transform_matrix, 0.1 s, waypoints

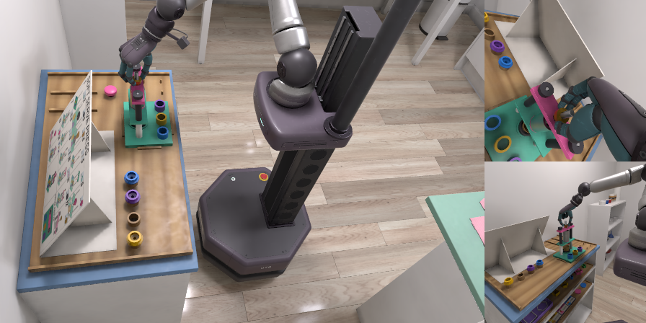R 522 -57 227, 3 -4 -100, 87 50 1, 20, tips 14 27 124, 23 62 125, 6 63 125, -10 43 56, -22 42 51. Base. Camera 546 880 1116, -25 -55 -79, -97 19 17
matrix: -0.499 0.866 0.034 0.522 0.865 0.500 -0.041 -0.057 -0.052 0.009 -0.999 0.227; gripper: 0.020; thumb: 0.014 0.027 0.124; index: 0.023 0.062 0.125; middle: 0.006 0.063 0.125; ring: -0.010 0.043 0.056; little: -0.022 0.042 0.051
base: 0.000 0.000 0.000

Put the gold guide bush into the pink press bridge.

matrix: -0.498 0.866 0.031 0.521 0.865 0.499 -0.042 -0.058 -0.051 0.006 -0.999 0.229; gripper: 0.006; thumb: 0.015 0.039 0.121; index: 0.022 0.057 0.124; middle: 0.006 0.058 0.124; ring: -0.011 0.042 0.056; little: -0.021 0.042 0.051
